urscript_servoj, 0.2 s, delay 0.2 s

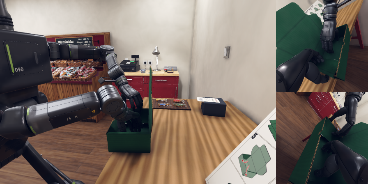R joints 52 19 -51 71 72 -66 -62, 550 -39 867, 24 1 -97, 0 100 2, 75, tips 13 2 124, 20 92 125, 4 93 126, -13 94 122, -28 93 108. L joints 89 41 -110 102 49 -32 48, 517 96 917, 13 -7 -99, -78 61 -14, 50, tips 14 -10 125, 21 -71 125, 4 -79 126, -12 -83 121, -27 -77 109. Torso joints 337. Base. Camera 691 -535 1189, -20 95 -25, 98 20 -2
servoj([0.9141, 0.3250, -0.8857, 1.2346, 1.2645, -1.1466, -1.0816]) # right
rq_move(55) # right
set_thumb([0.013, 0.002, 0.124]) # right
set_index([0.020, 0.092, 0.125]) # right
set_middle([0.004, 0.093, 0.126]) # right
set_ring([-0.013, 0.094, 0.122]) # right
set_little([-0.028, 0.093, 0.108]) # right
servoj([1.5528, 0.7205, -1.9231, 1.7790, 0.8539, -0.5609, 0.8320]) # left
rq_move(122) # left
set_thumb([0.014, -0.010, 0.125]) # left
set_index([0.021, -0.071, 0.125]) # left
set_middle([0.004, -0.079, 0.126]) # left
set_ring([-0.012, -0.083, 0.121]) # left
set_little([-0.027, -0.077, 0.109]) # left
set_torso([0.337])
set_base([0.000, 0.000, 0.0000])

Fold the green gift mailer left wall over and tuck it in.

servoj([0.9058, 0.3124, -0.9075, 1.1988, 1.2377, -1.1378, -1.0872]) # right
rq_move(54) # right
set_thumb([0.015, 0.002, 0.124]) # right
set_index([0.021, 0.092, 0.125]) # right
set_ring([-0.013, 0.093, 0.122]) # right
set_little([-0.028, 0.095, 0.108]) # right
servoj([1.6570, 0.6353, -2.0823, 1.6506, 1.2595, -0.4393, 0.4543]) # left
rq_move(146) # left
set_thumb([0.015, -0.018, 0.125]) # left
set_index([0.021, -0.070, 0.125]) # left
set_middle([0.004, -0.079, 0.125]) # left
set_ring([-0.012, -0.084, 0.122]) # left
set_little([-0.028, -0.076, 0.109]) # left
set_torso([0.339])
set_base([0.000, 0.000, 0.0001])
